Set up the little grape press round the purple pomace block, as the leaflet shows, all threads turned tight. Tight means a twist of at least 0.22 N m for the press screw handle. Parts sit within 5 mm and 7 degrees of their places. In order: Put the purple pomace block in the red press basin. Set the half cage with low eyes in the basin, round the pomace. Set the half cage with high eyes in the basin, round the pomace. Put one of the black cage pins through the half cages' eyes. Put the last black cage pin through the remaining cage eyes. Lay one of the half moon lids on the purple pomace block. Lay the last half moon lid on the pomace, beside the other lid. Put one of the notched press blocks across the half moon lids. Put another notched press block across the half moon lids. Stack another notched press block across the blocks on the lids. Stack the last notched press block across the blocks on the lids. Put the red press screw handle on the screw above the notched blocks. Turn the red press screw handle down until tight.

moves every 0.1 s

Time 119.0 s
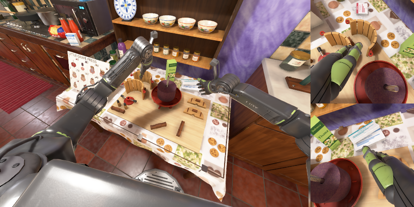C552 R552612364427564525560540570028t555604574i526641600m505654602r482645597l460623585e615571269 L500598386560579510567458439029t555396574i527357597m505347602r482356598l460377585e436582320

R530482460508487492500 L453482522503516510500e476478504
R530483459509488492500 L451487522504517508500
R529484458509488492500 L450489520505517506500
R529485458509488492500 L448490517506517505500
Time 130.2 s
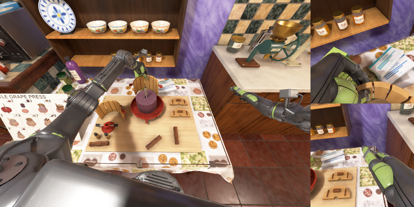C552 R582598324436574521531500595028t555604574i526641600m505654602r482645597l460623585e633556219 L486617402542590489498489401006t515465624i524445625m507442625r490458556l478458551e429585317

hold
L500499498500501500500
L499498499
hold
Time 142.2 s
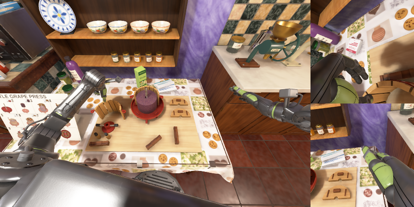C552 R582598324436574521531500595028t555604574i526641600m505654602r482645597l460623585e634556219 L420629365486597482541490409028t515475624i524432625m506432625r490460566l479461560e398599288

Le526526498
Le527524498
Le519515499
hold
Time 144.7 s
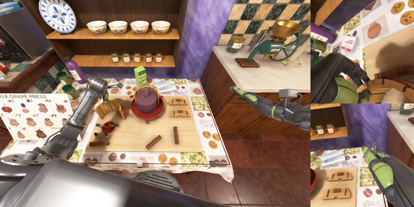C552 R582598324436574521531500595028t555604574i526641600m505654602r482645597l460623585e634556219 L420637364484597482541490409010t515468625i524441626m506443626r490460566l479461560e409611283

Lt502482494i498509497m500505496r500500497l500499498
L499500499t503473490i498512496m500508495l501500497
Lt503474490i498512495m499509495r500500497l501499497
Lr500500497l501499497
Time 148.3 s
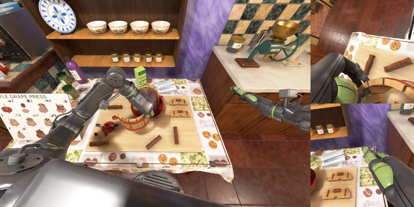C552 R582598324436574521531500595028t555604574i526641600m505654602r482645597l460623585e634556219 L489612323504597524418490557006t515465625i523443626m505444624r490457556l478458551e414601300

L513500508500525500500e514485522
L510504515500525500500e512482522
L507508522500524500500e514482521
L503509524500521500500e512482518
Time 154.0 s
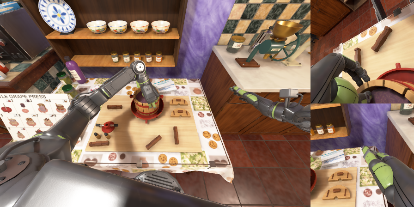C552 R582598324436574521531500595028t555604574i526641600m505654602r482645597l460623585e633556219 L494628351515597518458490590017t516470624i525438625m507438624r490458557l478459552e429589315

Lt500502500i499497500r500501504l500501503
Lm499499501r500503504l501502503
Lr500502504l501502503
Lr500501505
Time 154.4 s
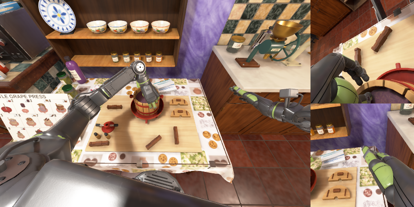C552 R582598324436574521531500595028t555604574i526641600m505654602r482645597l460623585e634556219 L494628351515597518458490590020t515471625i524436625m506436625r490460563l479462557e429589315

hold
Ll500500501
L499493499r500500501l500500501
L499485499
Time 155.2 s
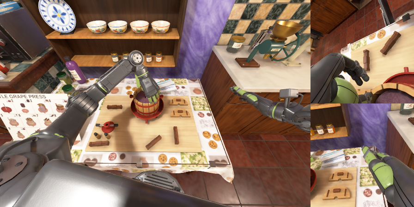C552 R582598324436574521531500595028t555604574i526641600m505654602r482645597l460623585e633556219 L495614350515597517451492587020t515471625i524436625m506436625r490460566l478461559e428586317

L502477492495478495500
L502484491494476494500
L501490492495476493500
L501494493495476493500
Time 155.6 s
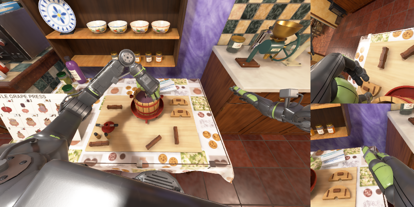C552 R582598324436574521531500595028t555604574i526641600m505654602r482645597l460623585e634556219 L496608347518597516423504564020t515471625i524436625m506436625r490460566l478461559e422589313

L500498494496476493500
L499501494497477492500e477510481
L499503494498477492500e477511478
L498505494499476492500
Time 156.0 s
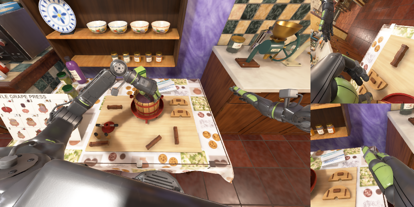C552 R582598324436574521531500595028t555604574i526641600m505654602r482645597l460623585e634556219 L497609345523596519407515533020t515471625i524436625m506436625r490460566l478461559e412594305

L498507494499476492500
L499507494500476492500
L499507495500476492500
L499507495501477492500
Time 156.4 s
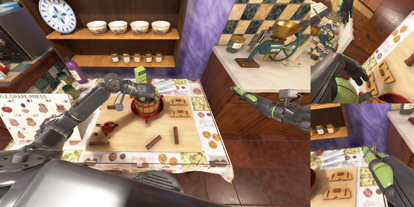C552 R582598324436574521531500595028t555604574i526641600m505654602r482645597l460623585e634556219 L496613344525593528404527498020t515471625i524436625m506436625r490460566l478461559e404600294

L499506495502480493500
L499505495502485495500
L499503497501491497500
hold
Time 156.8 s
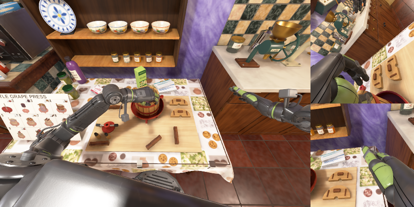C552 R582598324436574521531500595028t555604574i526641600m505654602r482645597l460623585e634556220 L496614343525590535408533480020t516471625i524436625m506436625r490460566l478461559e402604286

hold
hold
hold
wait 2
L499500498
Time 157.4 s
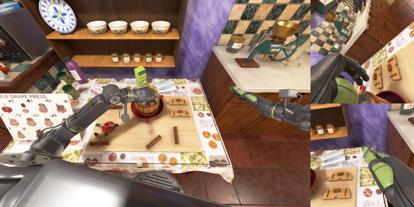C552 R582598324436574521531500595028t555604574i526641600m505654602r482645597l460623585e634556219 L496614343525590535408533481020t516471625i524436625m506436625r490460566l478461559e402605285

hold
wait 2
Lt499501500i499498501m500501500
Lt499509502i498488503m500508494
Lt499524502i498473502m499519477
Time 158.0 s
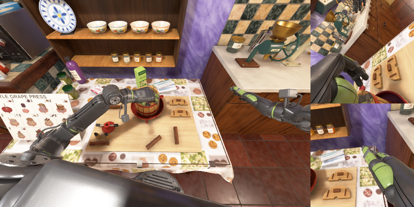C552 R582598324436574521531500595028t555604574i526641600m505654602r482645597l460623585e634556219 L496615342525590534408533481026t515476626i523428628m506442621r490460566l478461559e402605285

Lt500534499i495467498m500520460
Lt501531497i495472496m500511460
Lt501520496i494484496m501502478
Lm501500492
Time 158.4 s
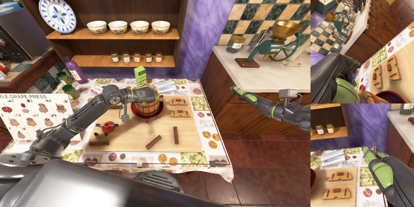C552 R582598324436574521531500595028t555604574i526641600m505654602r482645597l460623585e634556219 L496615342525590535408533481070t515511623i517395624m506457579r490460566l478461559e402605285

Lt500503499m500499495
Lm500499496
L498499499499499500500t499488501i499506501
L494500498497497500500t500483502i500512501
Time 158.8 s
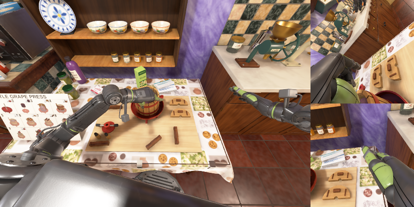C552 R582598324436574521531500595028t555604574i526641600m505654602r482645597l460623585e634556219 L496615342525591534408533479062t515506624i515401626m506456575r490460566l478461559e402605285

L488502496495494500500t500485501i500511500
L481503494491490500500t500488500i500507499
L475504493488488500500t500488500i500508499
L473505492487487500500t500488500i500512500
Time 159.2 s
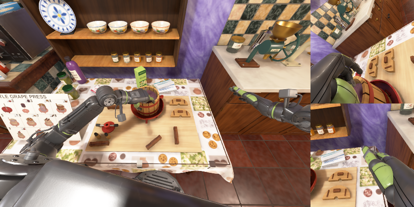C552 R582598324436574521531500595028t555604574i526641600m505654602r482645597l460623585e634556219 L487617340520595524412529461039t515489625i515414625m506456575r490460566l478461559e398603281

L471506492487486499500t500489500i500512500
L469507491487486498500t500491500i500512500
L467508490487487497500t500492500i500511500e480490476
L464509489488487497500t500499499i500504499m500500499e478487472
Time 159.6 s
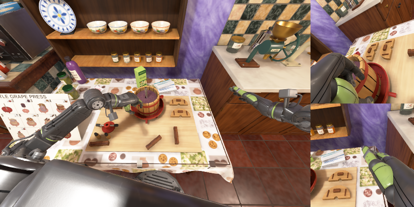C552 R582598324436574521531500595028t555604574i526641600m505654602r482645597l460623585e634556219 L474620335521597509424522439020t515478625i515429625m506456575r490460566l478461559e390599273

L461511488488486496500t501490498i501512498m500500497r500500498l501500498e476483468
L457513486488486495500t500498500i500503500m500500499r501500500l501500500e476479463
L454515485488486495500t501490498i501510498m500500499r500500499l501500499e480480459
L452517484488486495500t499503501i499497501m500500502r500500501l500500501e487486456
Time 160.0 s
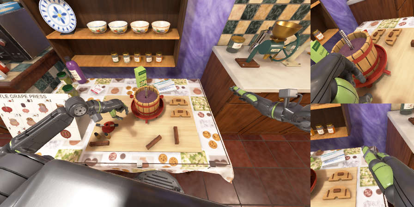C552 R582598325436574521531500595028t555604574i526641600m505654602r482645597l460623585e634556220 L456626329527596497440514421009t516471623i516437624m506457573r490460565l479461558e380591257

L451519483488487494500t500503501l500500501e495495453
L451521482489487493500e502500453
L453522482490486493500
L456523482490486493500
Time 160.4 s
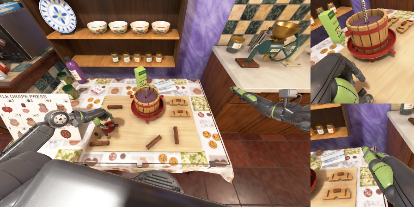C552 R582598325436574521531500595028t555604574i526641600m505654602r482645597l460623585e634556220 L435635322539591488459506409016t515475625i515432625m506457574r490460566l479461559e380591237

L460523484490488493500
L470520488493491494500
L481516492496494496500
L491509496
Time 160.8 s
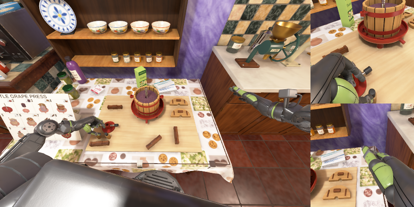C552 R582598325436574521531500595028t555604574i526641600m505654602r482645597l460623585e634556220 L424643317548587486470501404016t515475625i515432625m506457574r490460566l479461559e384593228

hold
hold
hold
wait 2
L501499501
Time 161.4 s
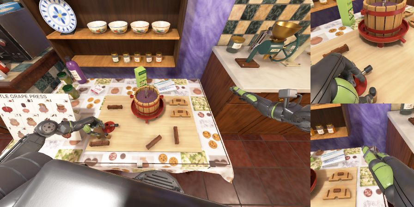C552 R582598325436574521531500595028t555604574i526641600m505654602r482645597l460623585e634556220 L424643317548587485470500405016t515475625i515432625m506457574r490460566l479461559e384593228

L502499501
hold
L500500500
hold
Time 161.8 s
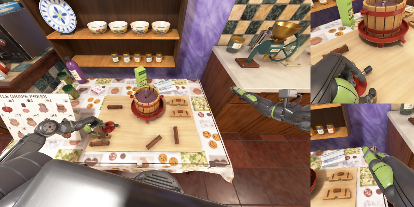C552 R582598325436574521531500595028t555604574i526641600m505654602r482645597l460623585e634556220 L424643317547587485470500405016t515475625i515432625m506457574r490460566l479461559e384593228

L501501499
L504506498499500500500
L506511497
L506514497
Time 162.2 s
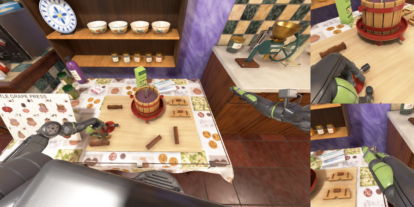C552 R582598325436574521531500595028t555604574i526641600m505654602r482645597l460623585e634556220 L426647316548587485470499405016t515475625i515432625m506457574r490460566l479461559e384594228

L506514497
L504511498
L503508499
L501504500
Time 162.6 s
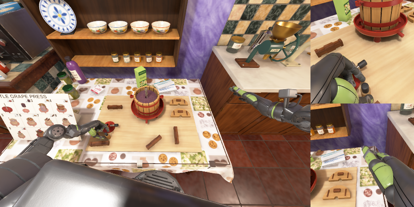C552 R582598325436574521531500595028t555604574i526641600m505654602r482645597l460623585e634556220 L428651315548587485470499405016t515475625i515432625m506457574r490460566l479461559e386596228

L500501500
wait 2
Lt500494500i500505500
hold
Lt500494500i500505500
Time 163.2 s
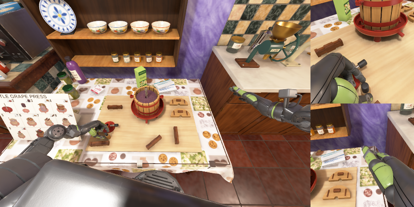C552 R582598325436574521531500595028t555604574i526641600m505654602r482645597l460623585e634556220 L428652315548587485470499405010t515471625i515435626m506457574r490460566l479461559e386596228

Lt499495500i500505500
Lt499495500i500505500
Lt500495500i501506500
Lt501497499i501503499
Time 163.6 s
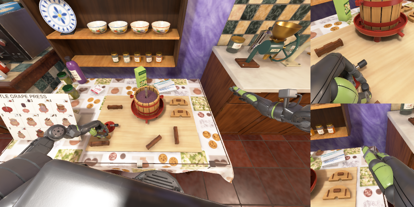C552 R582598325436574521531500595028t555604574i526641600m505654602r482645597l460623585e634556220 L428651315548587485470500405004t515467625i515439626m506457574r490460566l479461559e386596228

Lt501492497i501508497m500500498r500500499l500500499
Lt501487495i502513495m500500497r500500497l500500497
Lt501486495i502514495m500500497l501500497
L500497500t501486495i502514495m500500497r500500497
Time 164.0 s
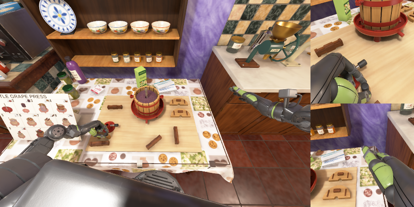C552 R582598325436574521531500595028t555604574i526641600m505654602r482645597l460623585e634556220 L428652315547587485470499405002t515466624i516440625m506456572r490460563l479461557e386596228

L500489500t502486496m500500497r500500497l501499498
L500480500m500500497l501500498
L500475499m500500497r500500497l500500498
L503472501m500500497r500500497l500500498
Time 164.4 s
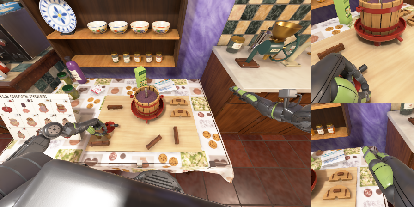C552 R582598325436574521531500595028t555604574i526641600m505654602r482645597l460623585e634556220 L428644315547587485470500405003t515466624i516440625m506456568r490460560l479461554e384593227

L511470507
L521470515m500500497r500499498l500499498
L532471523500500499500
L539472527
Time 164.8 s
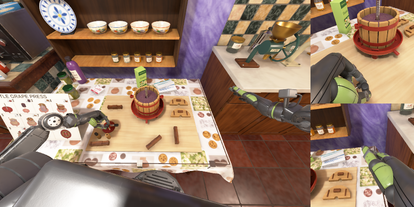C552 R582598325436574521531500595028t555604574i526641600m505654602r482645597l460623585e634556220 L436632321548587485470500405003t515466624i516440625m506456565r491459558l479460552e380591235

L542473528m500499498r499499499l500499499
L542474527
L539475524e496488552
L536477521m500500499r500499499e499487549
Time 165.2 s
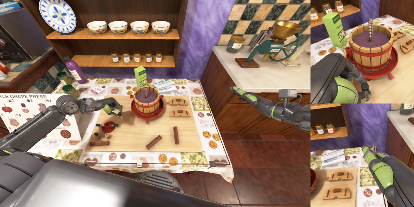C552 R582598324436574521531500595028t555604574i526641600m505654602r482645597l460623585e634556220 L454621333548587485470500405003t515466624i516440625m506455563r490458557l478459551e377586257

L534478520e511505543
L535477520500500500500e524524541
L537477521e532528543
L541476523
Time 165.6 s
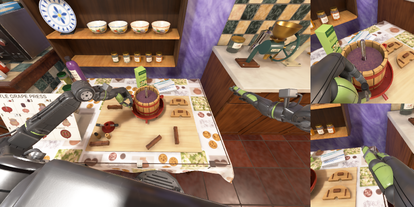C552 R582598324436574521531500595028t555604574i526641600m505654602r482645597l460623585e634556220 L469612342547587484470499404003t515466624i516440625m507455563r490458556l478459551e386593275

L544477526
L546482527
L547487528
L546493529501500500500
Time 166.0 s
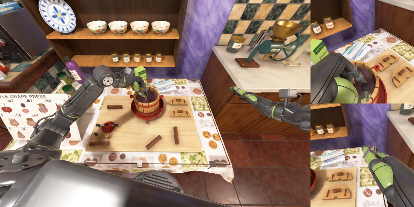C552 R582598324436574521531500595028t555604574i526641600m505654602r482645597l460623585e634556219 L489605353547587484470499404003t515466624i516440625m507455563r490458556l478459551e405598296

L545500530
L543508529
L537514526
L524518518
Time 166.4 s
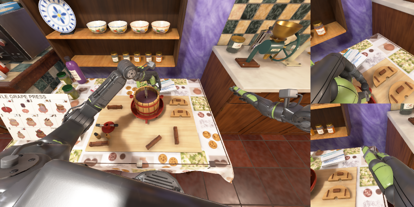C552 R582598324436574521531500595028t555604574i526641600m505654602r482645597l460623585e633556219 L508608366547587484470499405003t515466624i516440625m507455563r490458556l478459551e423599306

L512517509
L502510503
L498503500
hold
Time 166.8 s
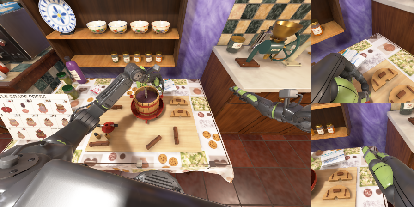C552 R582598324436574521531500595028t555604574i526641600m505654602r482645597l460623585e634556219 L511613368547587485470499405003t515466624i516440625m507455563r490458556l478459551e427601306

L499499499
hold
hold
L498498499
hold
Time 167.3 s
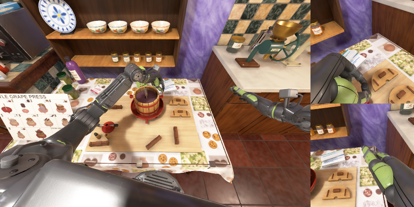C552 R582598324436574521531500595028t555604574i526641600m505654602r482645597l460623585e633556219 L511613368547587485470500404003t515466624i516440625m507455563r490458556l478459551e427601306

hold
hold
L498500499
L498502499
L497503500
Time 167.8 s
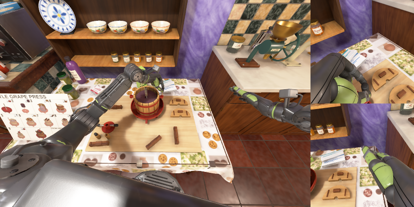C552 R582598324436574521531500595028t555604574i526641600m505654602r482645597l460623585e633556219 L511613368547587485470499404003t515466624i516440625m507455563r490458556l478459551e426601306

L497504501501501500500
L497504500
L498504499
L499505500
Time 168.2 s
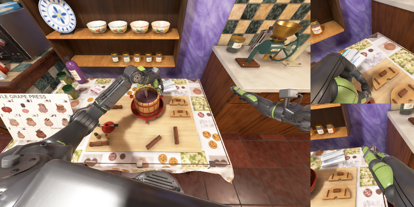C552 R582598324436574521531500595028t555604574i526641600m505654602r482645597l460623585e634556219 L510615369547587485470500405003t515466624i516440625m507455563r490458556l478459551e426602305

L499505500
L498505499t503486495r500499499
L498505499
L498504499
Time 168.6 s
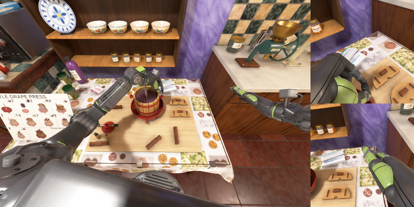C552 R582598324436574521531500595028t555604574i526641600m505654602r482645597l460623585e633556219 L510618369547587485470500405003t515465624i516440625m507455563r490457556l478459551e426603304

L499504499
L499505499
L499505499
L499505499
